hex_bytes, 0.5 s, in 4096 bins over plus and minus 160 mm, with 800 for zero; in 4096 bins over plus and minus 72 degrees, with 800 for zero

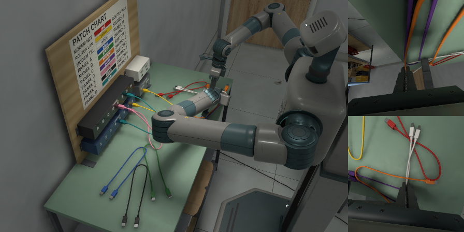R 212 1039 1319, -13 99 -11, 29 14 95, 4. L 269 1014 1276, 39 54 75, -89 0 46, 4. Base. Camera 1054, 1 67 74, 100 -2 0

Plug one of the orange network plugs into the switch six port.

7C17FA791800800800FF6800800800800800800FFF800800800
